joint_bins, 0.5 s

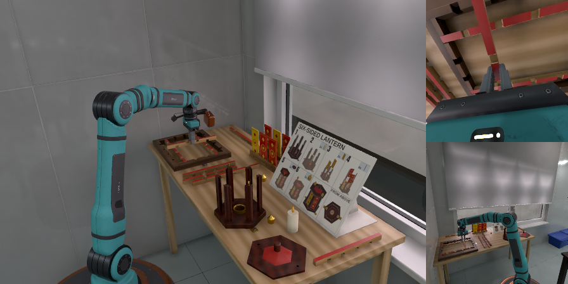R joints -30 11 97 1 73 38, 660 352 80, -3 0 -100, 15 99 0, 13. Base. Camera -173 -1218 833, 48 78 -40, 84 -54 -6

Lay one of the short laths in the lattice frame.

126 131 130 128 123 130 0 128 128 128
